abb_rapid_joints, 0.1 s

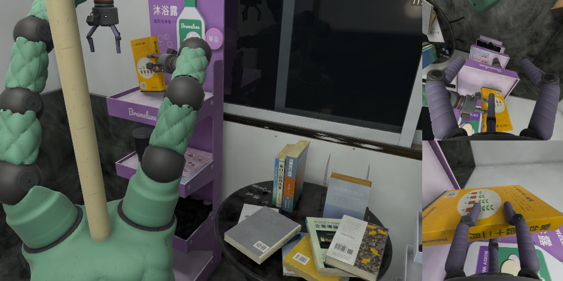R joints 13 10 38 61 93 37 -63, 772 -247 556, 87 48 -9, -17 47 87, 49. L joints -41 42 -5 46 -16 110 37, 491 -73 660, 0 0 -100, 0 100 0, 102. Torso joints 250. Camera -766 -97 875, 87 -24 -42, -27 -96 0
T_ROB_R: MoveAbsJ [13.0,10.5,38.5,61.4,93.3,37.4,-63.0], vmax, fine, tool0;
T_ROB_R: g_MoveTo 48.8;
T_ROB_L: MoveAbsJ [-41.1,41.6,-5.4,46.1,-16.1,110.3,37.2], vmax, fine, tool0;
T_ROB_L: g_MoveTo 102.0;
Set_torso [250.0];

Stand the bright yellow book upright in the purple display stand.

T_ROB_R: MoveAbsJ [15.0,10.5,46.5,58.1,107.7,45.3,-77.5], vmax, fine, tool0;
T_ROB_R: g_MoveTo 39.8;
T_ROB_L: MoveAbsJ [-41.1,41.4,-5.3,46.4,-16.1,110.2,37.2], vmax, fine, tool0;
